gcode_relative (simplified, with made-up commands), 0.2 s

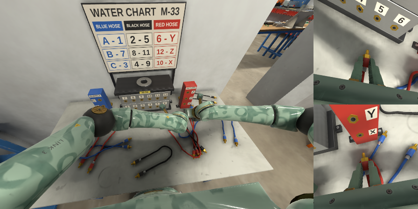R 504 -254 54, 57 2 -82, 0 -100 -2, 14. L 477 -94 38, 57 15 -81, 28 -96 2, 15. Base. Camera 135 -10 580, 66 -8 -75, -12 -99 0

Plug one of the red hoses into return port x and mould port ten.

T1 G91 G1 X0.0 Y0.0 Z0.0 A0.0 B0.0 C0.0 S0.0
T2 G91 G1 X-2.4 Y33.7 Z29.0 A-0.2 B1.0 C-4.6 S0.2
